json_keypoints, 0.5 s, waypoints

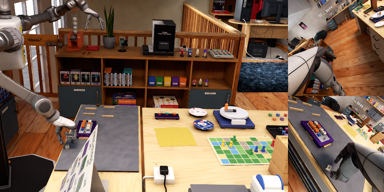R 281 -651 52, -5 0 -100, 100 2 -5, 18, tips 15 27 134, 17 74 136, 7 47 80, -11 43 71. L 618 213 439, 0 0 -100, -100 0 0, 104, tips 9 10 133, 25 -112 135, 6 -113 135, -11 -113 131. Base. Camera 143 -1939 804, 35 86 -37, 93 -37 4
{"right": {"points": [287.4, -650.8, 171.4, 262.6, -651.5, 52.5, 300.0, -650.6, 50.6], "thumb": [14.7, 27.0, 134.2], "index": [16.6, 74.2, 135.6], "middle": [6.6, 47.2, 80.2], "ring": [-10.8, 43.5, 71.3]}, "left": {"points": [618.5, 213.1, 559.2, 556.4, 213.2, 439.3, 680.1, 213.3, 439.1], "thumb": [8.8, 10.0, 133.1], "index": [24.9, -112.4, 134.9], "middle": [6.5, -112.6, 135.3], "ring": [-11.3, -113.2, 131.3]}, "base": [0.0, 0.0, 0.000]}

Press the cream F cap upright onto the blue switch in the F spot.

{"right": {"points": [287.8, -642.9, 146.1, 269.8, -643.4, 26.8, 293.8, -642.6, 25.6], "thumb": [16.4, 35.3, 134.2], "index": [16.7, 63.5, 135.7], "middle": [6.5, 47.1, 80.1], "ring": [-10.8, 43.5, 71.4]}, "left": {"points": [618.4, 213.0, 559.2, 556.3, 213.0, 439.3, 680.0, 213.1, 439.1]}, "base": [0.1, 0.1, 0.000]}
